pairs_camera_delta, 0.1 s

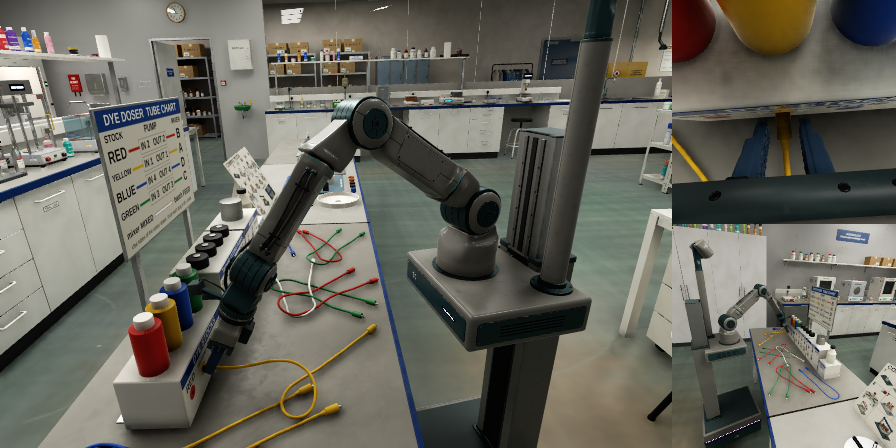R -248 277 797, -43 85 31, -1 -36 93, 28. Base. Camera 599, -3 -94 -35

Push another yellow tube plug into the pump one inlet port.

position x=+14 y=-19 z=-1 rotation rx=-0.1 ry=+3.8 rz=+1.4 grip=+3 | base forward=+0 left=+0 turn_left=+0.0
